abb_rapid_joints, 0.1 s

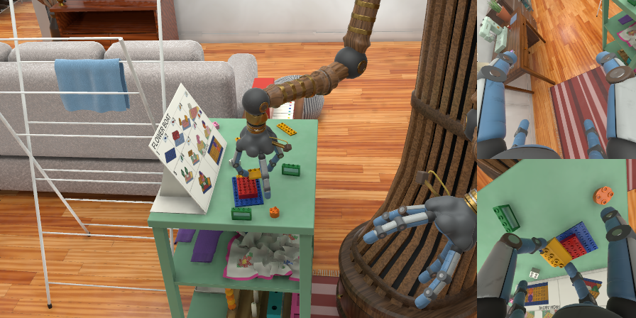R joints -2 10 -10 87 -6 -101 24, 582 -190 847, -4 -14 -99, 98 -22 -1, 59, tips 0 -40 178, 118 0 177, 0 39 178, -116 0 177. L joints 20 3 28 109 43 -90 36, 589 492 1042, 71 -26 -65, -29 -95 8, 195, tips 0 110 179, 110 0 179, 0 -110 179, -110 0 179. Torso joints 566. Base. Camera 1195 1073 1869, -33 -75 -57, -90 44 -7
T_ROB_R: MoveAbsJ [-2.2,9.7,-10.0,87.5,-6.0,-101.3,23.5], vmax, fine, tool0;
T_ROB_R: g_MoveTo 59.4;
T_ROB_R: Set_thumb [0.0,-40.0,178.1];
T_ROB_R: Set_index [117.7,0.0,176.6];
T_ROB_R: Set_middle [-0.2,39.0,178.3];
T_ROB_R: Set_ring [-115.8,0.4,177.3];
T_ROB_L: MoveAbsJ [19.7,3.2,28.1,109.0,43.3,-89.7,36.2], vmax, fine, tool0;
T_ROB_L: g_MoveTo 195.4;
T_ROB_L: Set_thumb [0.0,109.7,178.8];
T_ROB_L: Set_index [109.8,0.0,178.8];
T_ROB_L: Set_middle [0.0,-109.8,178.8];
T_ROB_L: Set_ring [-109.8,0.0,178.8];
Set_torso [566.2];
Set_base [0.0,0.0,0.0];

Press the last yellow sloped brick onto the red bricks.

T_ROB_R: MoveAbsJ [-4.2,14.7,-10.5,80.5,-4.3,-99.0,26.8], vmax, fine, tool0;
T_ROB_R: g_MoveTo 44.4;
T_ROB_R: Set_thumb [0.0,-33.6,176.0];
T_ROB_R: Set_index [116.8,0.0,177.0];
T_ROB_R: Set_middle [0.3,28.1,174.2];
T_ROB_R: Set_ring [-115.7,0.4,177.4];
T_ROB_L: MoveAbsJ [19.7,3.2,28.1,109.0,43.4,-89.8,36.2], vmax, fine, tool0;
Set_base [-0.1,0.0,0.0];
